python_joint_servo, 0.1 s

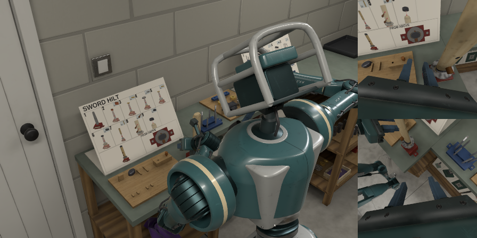R joints 100 93 -99 116 -73 68 -38, 390 -352 1008, 25 40 -88, 86 -51 0, 55. L joints 30 -8 -60 97 -21 -87 -146, 481 -103 920, 80 -8 -60, -30 -92 -27, 28. Torso joints 411. Base. Camera -384 627 1791, 65 -53 -55, -64 -77 -1
right.servo_j([1.748, 1.616, -1.725, 2.032, -1.273, 1.194, -0.669])
right.gripper.move(0.055)
left.servo_j([0.527, -0.132, -1.053, 1.688, -0.365, -1.519, -2.551])
left.gripper.move(0.028)
torso.move(0.411)
base.move(0.000, 0.000, 0.000)

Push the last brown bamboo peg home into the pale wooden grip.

right.servo_j([1.748, 1.616, -1.725, 2.032, -1.273, 1.195, -0.668])
left.servo_j([0.584, -0.144, -0.951, 1.650, -0.183, -1.589, -2.614])
